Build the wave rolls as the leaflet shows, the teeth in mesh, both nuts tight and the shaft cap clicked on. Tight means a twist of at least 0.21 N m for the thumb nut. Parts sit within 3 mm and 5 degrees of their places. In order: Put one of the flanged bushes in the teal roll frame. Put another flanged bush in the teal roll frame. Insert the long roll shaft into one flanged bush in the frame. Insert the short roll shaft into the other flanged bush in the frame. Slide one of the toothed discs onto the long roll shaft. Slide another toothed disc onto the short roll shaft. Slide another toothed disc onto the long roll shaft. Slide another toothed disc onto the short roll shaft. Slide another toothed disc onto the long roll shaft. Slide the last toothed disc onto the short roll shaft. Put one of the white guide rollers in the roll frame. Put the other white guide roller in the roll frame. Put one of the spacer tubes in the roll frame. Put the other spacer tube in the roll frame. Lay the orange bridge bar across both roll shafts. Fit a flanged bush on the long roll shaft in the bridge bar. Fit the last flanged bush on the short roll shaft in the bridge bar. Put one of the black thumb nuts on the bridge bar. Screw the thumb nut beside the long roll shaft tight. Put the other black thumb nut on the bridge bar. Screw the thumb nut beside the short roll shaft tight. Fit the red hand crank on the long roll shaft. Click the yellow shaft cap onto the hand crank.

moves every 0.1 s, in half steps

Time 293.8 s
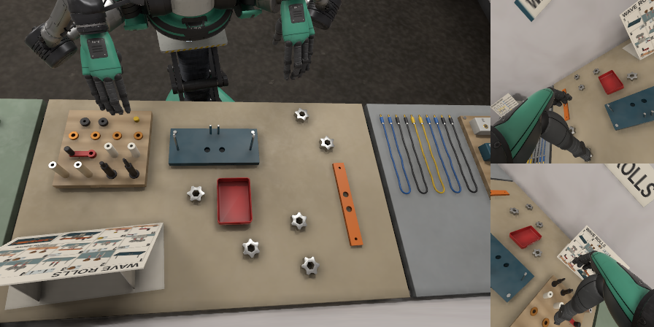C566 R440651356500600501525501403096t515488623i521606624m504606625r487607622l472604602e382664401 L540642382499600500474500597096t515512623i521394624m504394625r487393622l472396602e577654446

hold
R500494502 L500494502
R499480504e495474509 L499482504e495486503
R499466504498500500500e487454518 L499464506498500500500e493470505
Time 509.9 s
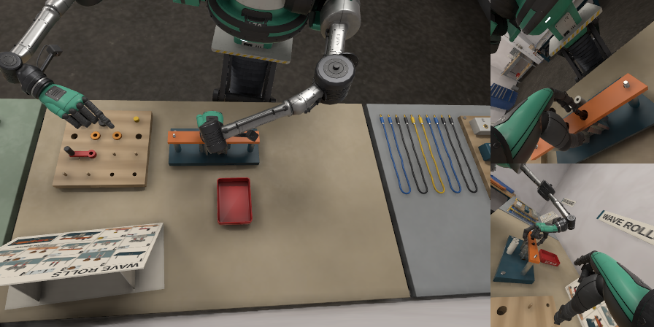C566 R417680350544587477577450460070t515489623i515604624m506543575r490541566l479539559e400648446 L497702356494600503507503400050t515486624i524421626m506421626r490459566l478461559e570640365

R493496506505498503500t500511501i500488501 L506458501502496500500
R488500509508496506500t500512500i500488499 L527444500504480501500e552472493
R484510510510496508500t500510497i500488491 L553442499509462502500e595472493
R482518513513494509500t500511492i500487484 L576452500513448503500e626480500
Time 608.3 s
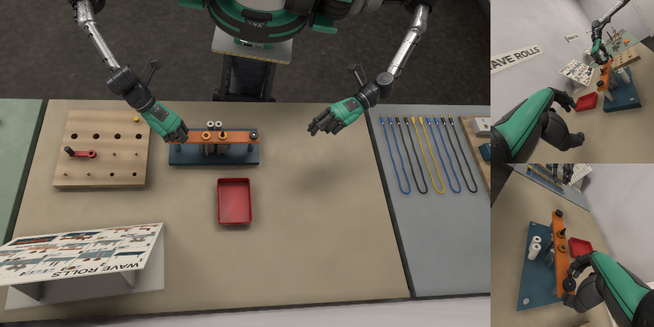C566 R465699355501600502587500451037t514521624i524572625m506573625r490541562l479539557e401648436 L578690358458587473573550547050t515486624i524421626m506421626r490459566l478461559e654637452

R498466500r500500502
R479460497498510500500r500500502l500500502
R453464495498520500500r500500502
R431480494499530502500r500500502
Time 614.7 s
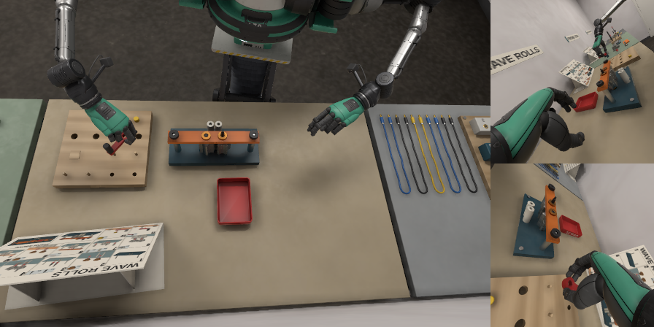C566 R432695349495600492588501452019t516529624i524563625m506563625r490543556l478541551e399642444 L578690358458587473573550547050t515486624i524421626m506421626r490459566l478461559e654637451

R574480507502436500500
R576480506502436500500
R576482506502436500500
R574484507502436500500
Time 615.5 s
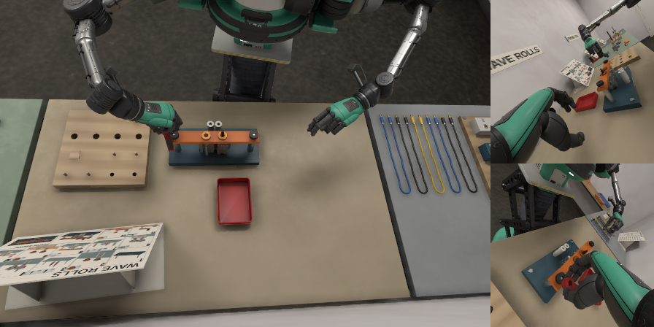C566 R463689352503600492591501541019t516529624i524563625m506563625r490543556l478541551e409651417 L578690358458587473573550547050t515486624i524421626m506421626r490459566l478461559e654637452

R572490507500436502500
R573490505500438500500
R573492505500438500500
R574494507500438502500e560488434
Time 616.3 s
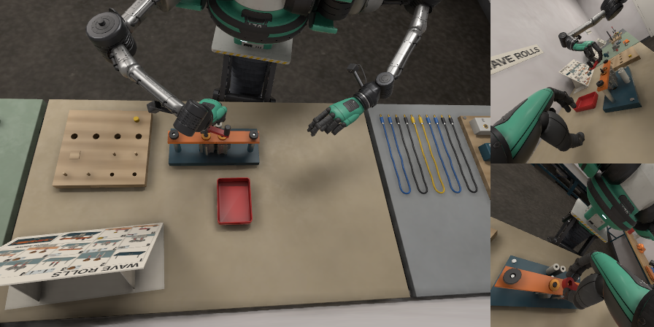C566 R494687355507600498523500597019t516529624i524563625m506563625r490543556l478541551e432644390 L578690358458587473573550547050t515486624i524421626m506421626r490459566l478461559e654637452

R554506503500454500500e559456463
R540514505500466500500e545466475
R525516502500476500500e531476484
R513512501e517488492
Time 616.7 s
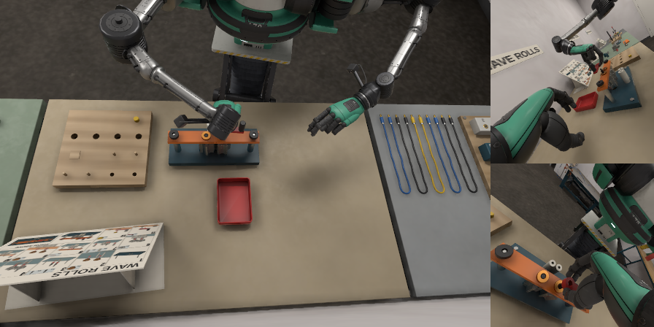C566 R503689356507600500497500600019t516529624i524563625m506563625r490543556l478541551e442636384 L578690358458587473573550547050t515486624i524421626m506421626r490459566l478461559e654637451

hold
hold
hold
hold
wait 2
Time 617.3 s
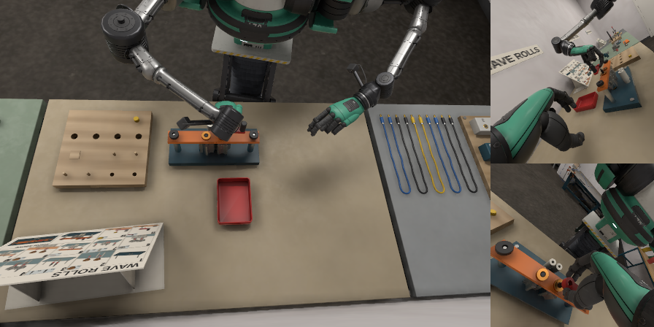C566 R503690356507600500495501600019t516529624i524563625m506563625r490543556l478541551e443636384 L578690358458587473573550547050t515486624i524421626m506421626r490459566l478461559e654637452

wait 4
R499500502501498498500
R497504505504498491500
R497506505504498491500
R497508503502498493500
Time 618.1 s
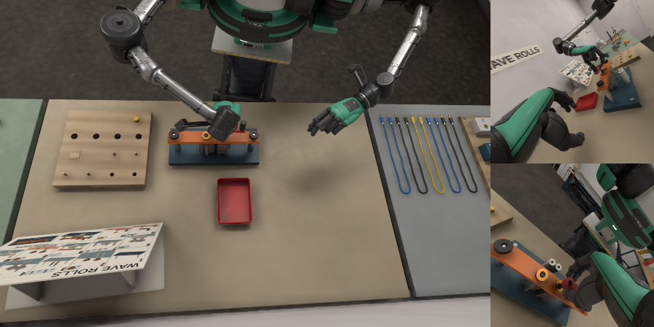C566 R503691357511599502494499600019t516529624i524563625m506563625r490543556l478541551e442637385 L578690358458587473573550547050t515486624i524421626m506421626r490459566l478461559e654637452

R499510502
R500510502
R502510500
R500508500
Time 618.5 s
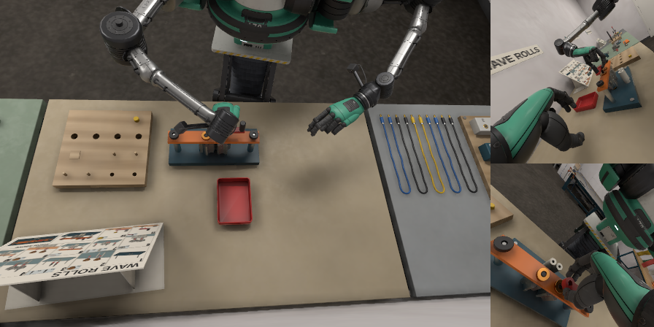C566 R503693357513599502494498600019t516529624i524563625m506563625r490543556l478541551e441638385 L578690358458587473573550547050t515486624i524421626m506421626r490459566l478461559e654637452

R500506500
R498506500
R500506500
R500506500
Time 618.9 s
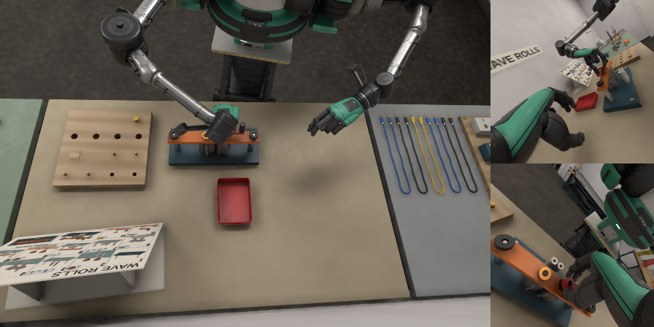C566 R503694357513599502494498600019t516529624i524563625m506563625r490543556l478541551e441639385 L578690358458587473573550547050t515486624i524421626m506421626r490459566l478461559e654637452

R500506500
R500508500
R500510500
R500510500
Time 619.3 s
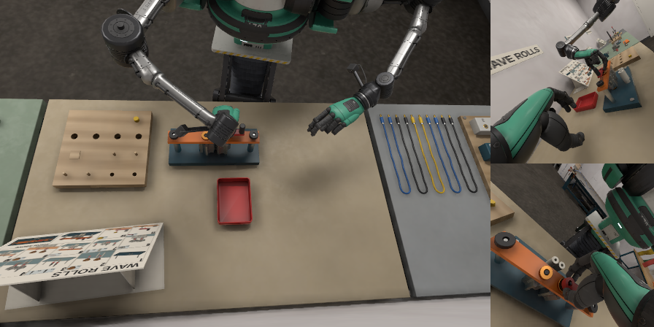C566 R503696357513599502494498600019t516529624i524563625m506563625r490543556l478541551e442640385 L578690358458587473573550547050t515486624i524421626m506421626r490459566l478461559e654637452

R500510500
R500510500
hold
R500502500
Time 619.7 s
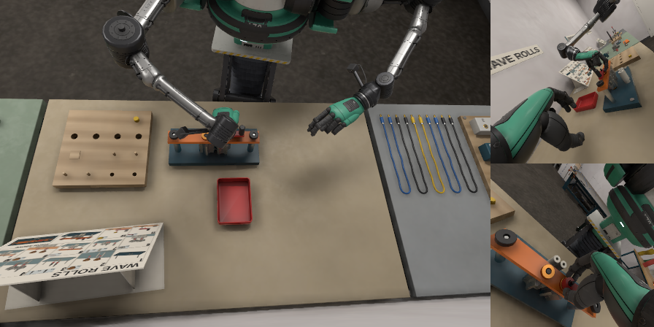C566 R503698357513599502494498600019t516529624i524563625m506563625r490543556l478541551e442641385 L578690358458587473573550547050t515486624i524421626m506421626r490459566l478461559e654637452

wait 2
Rt500510498i499495499m500494498
Rt500501500i500499500m500499500
R500498500t500499500i500501500m500501500
Rt500499500i500502500m500502500
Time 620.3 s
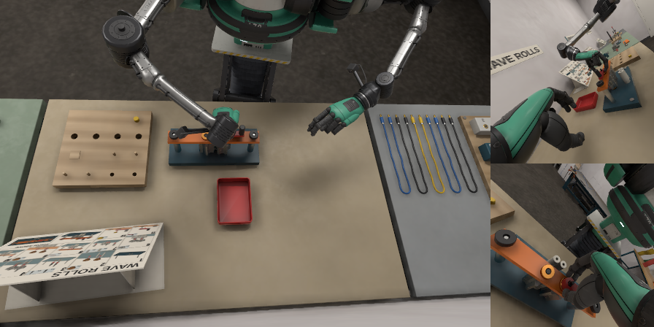C566 R503698357513599502494499600023t516527624i524564625m507564626r490543556l478541551e442641385 L578690358458587473573550547050t515486624i524421626m506421626r490459566l478461559e654637452

R500500500t500499500i500502500m500502500
Rt500498500i500503500m500503500
Rt500493500i500506500m500507500r500500503l500500502
Rt500495500i500506500r500499504l500499503
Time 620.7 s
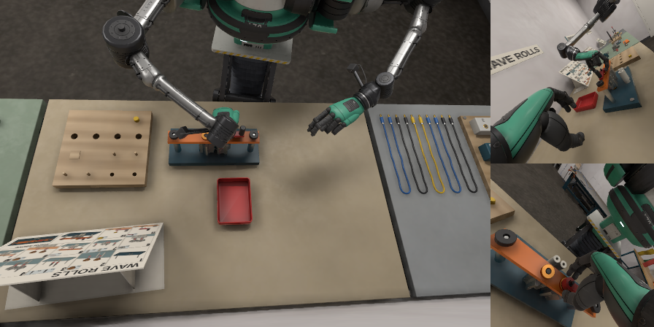C566 R503698357513599502494499600032t515523624i524569625m507570626r490542557l478541552e442641385 L578690358458587473573550547050t515486624i524421626m506421626r490459566l478461559e654637452

Rr500498507l501498506
Rl500499504
R498496500t500502500i500499500m500498499r500500503
R498478500r500500502l500500502
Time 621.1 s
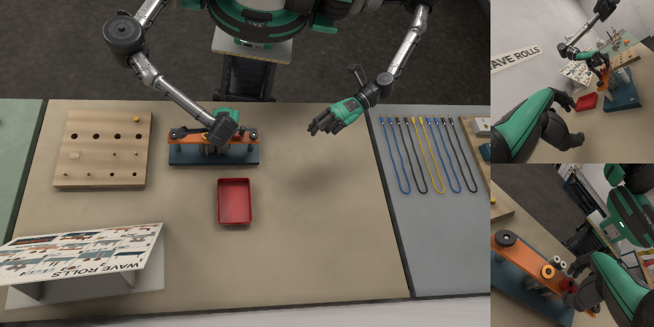C566 R503698357513599502494498600034t515522624i524571625m507571625r490541563l478540556e442641385 L578690358458587473573550547050t515486624i524421626m506421626r490459566l478461559e654637452

R497458503500504500500r500500502e492478502
R480448509500516500500e468472514
R455452517500530502500r500500502l501500501
R426470526501546504500l501500501
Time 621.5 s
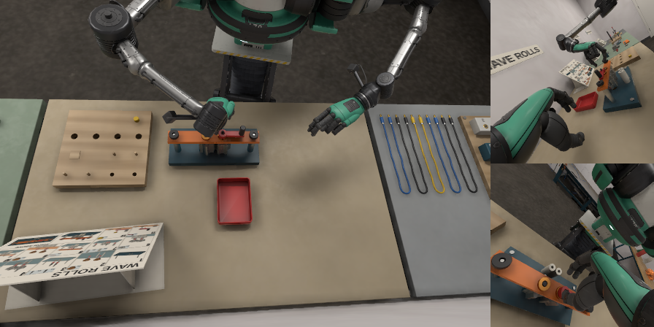C566 R497688359512599500509499600032t516523624i524571625m507570625r490541566l479540558e435637388 L578690358458587473573550547050t515486624i524421626m506421626r490459566l478461559e654637452

R407492533501558504500
R399508535501564504500l500500501e399500591
R399514535501566504500r500499500e407500601
R401518534503566503500e419502608
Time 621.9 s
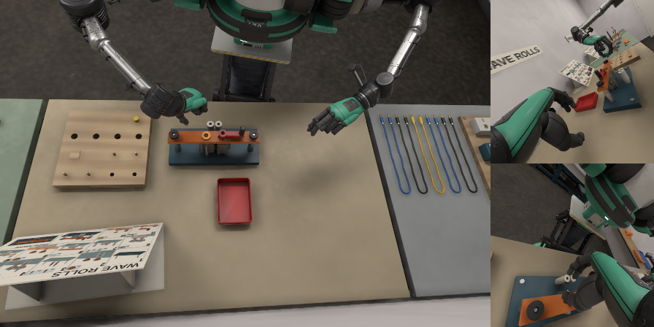C566 R476690366507600496552500585032t516523624i524571625m507570625r490540566l479539559e414636406 L578690358458587473573550547050t515486624i524421626m506421626r490459566l478461559e654637452

R401524534505566503500e431508614
R401526534505564503500e444504615
R401532534505564503500e456504614
R403534532503564503500
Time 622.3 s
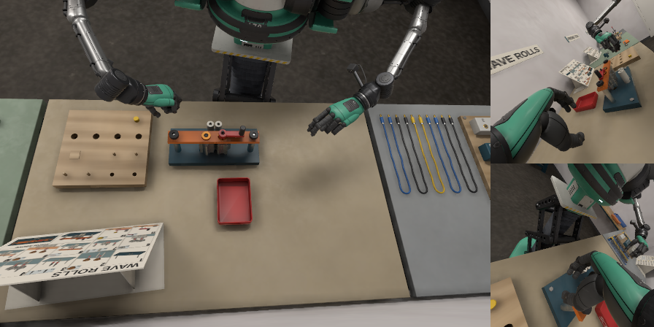C566 R455695373503600496585499552032t516523624i524571625m507570625r490540566l479540559e402637430 L578690358458587473573550547050t515486624i524421626m506421626r490459566l478461559e654637451

R403536532503564503500
R403544532505564503500
R405550532504562501500
R418554526504554501500
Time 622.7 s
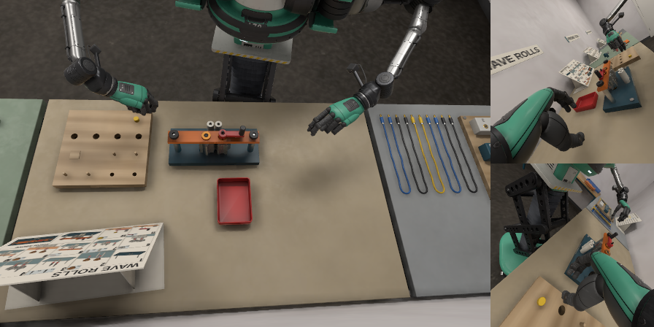C566 R435705379500600499600500509032t516523624i524571625m507570625r490540566l479540559e399638451 L578690358458587473573550547050t515486624i524421626m506421626r490459566l478461559e654637452

R435554520504542501500
R460548512502526501500
R479540507500514500500
R492522502
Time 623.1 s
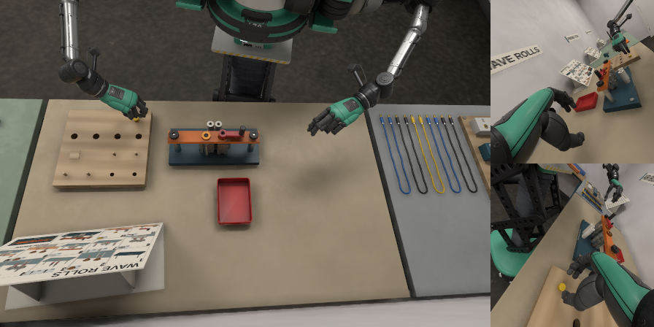C566 R427715382500600500600500491032t516523624i524571625m507570625r490540566l479540559e399637457 L578690358458587473573550547050t515486624i524421626m506421626r490459566l478461559e654637452

hold
hold
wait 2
R500516498
R501532498
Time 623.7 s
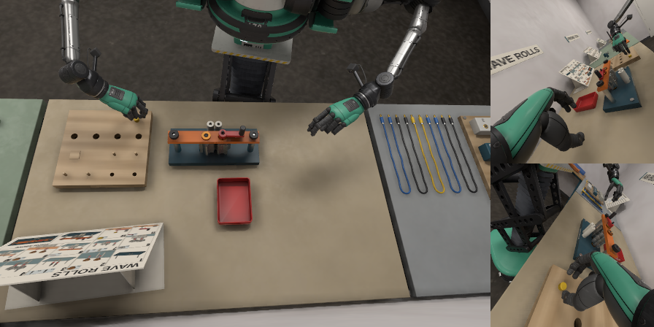C566 R427716382500600500600500491032t516523624i524571625m507570625r490540566l479540559e399638457 L578690358458587473573550547050t515486624i524421626m506421626r490459566l478461559e654637451

R501538498
R502530500
R500518500
hold
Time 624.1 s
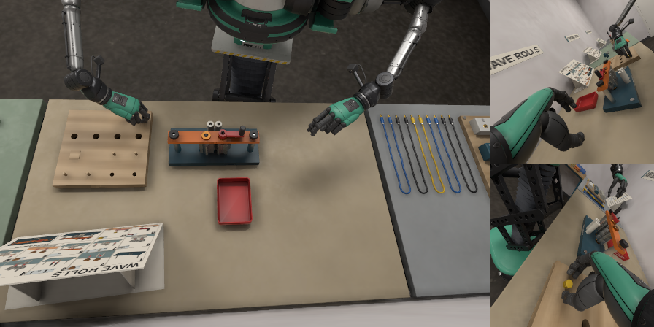C566 R427722381500600500600500492032t516523624i524571625m507570625r490540566l479540559e399639454 L578690358458587473573550547050t515486624i524421626m506421626r490459566l478461559e654637452

hold
hold
R500500500t499505500i500495500m500496500
hold
R500502500t500505500i500495500m500496500
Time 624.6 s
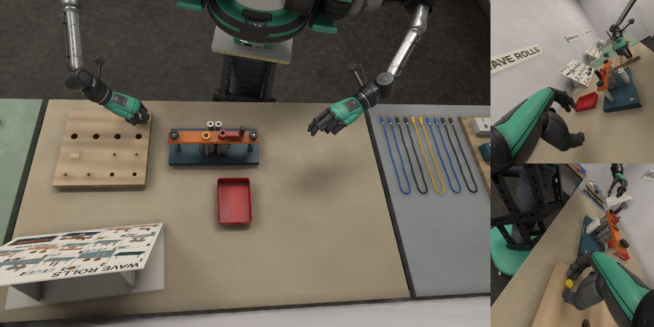C566 R427722381500600500600500492026t515527624i524567625m507567625r490540566l479540559e399639454 L578690358458587473573550547050t515486624i524421626m506421626r490459566l478461559e654637452

Rt500504500i500495500m500496500
Rt500504500i500495500m500496500
Rt500504500i500495500m500496500
Rt500504500i500494500m500496500
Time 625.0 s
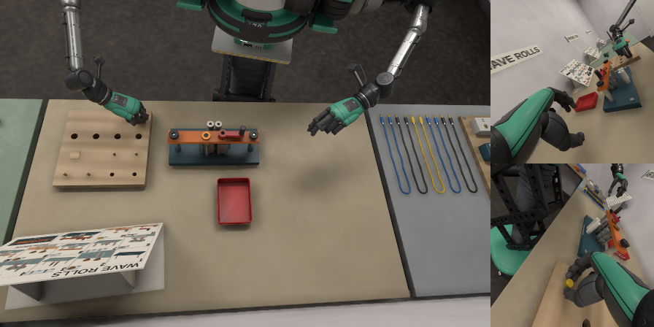C566 R427723381500600500600500492016t515531624i524561626m507563625r490540566l479540559e399639454 L578690358458587473573550547050t515486624i524421626m506421626r490459566l478461559e654637452

Rt500504500i500494500m500496500
Rt500499500i500499500m500496501
Rt500502499i499498499m499500500
Rt501511497i498494498m499497498r500500499l500500499
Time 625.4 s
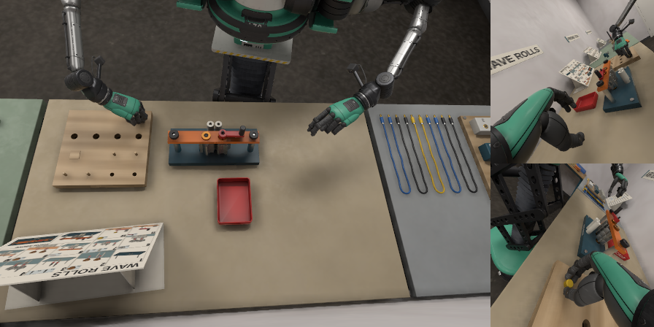C566 R427723381500600500600500492013t515531625i524559626m506560626r490540566l479540559e399639454 L578690358458587473573550547050t515486624i524421626m506421626r490459566l478461559e654637452

Rt502520493i498490496m499494496r500500497l500500497
Ri498490497m500493497l501500497
Rm500492497r500500497
Rt502517494r500500497l501501498
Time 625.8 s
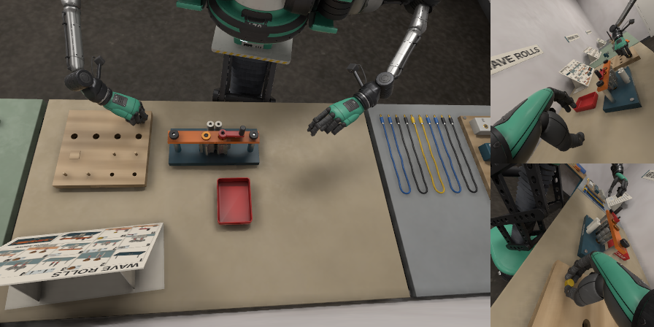C566 R427723381500600500600500492009t515535624i524558626m506560625r490540563l479540557e399639454 L578690358458587473573550547050t515486624i524421626m506421626r490459566l478461559e654637452

Ri498489496m500491496l500500498
R500496500t502518494r500500497l500500498
R502480500r500500497l500500498
R506460499500502500500m499490496l500501498
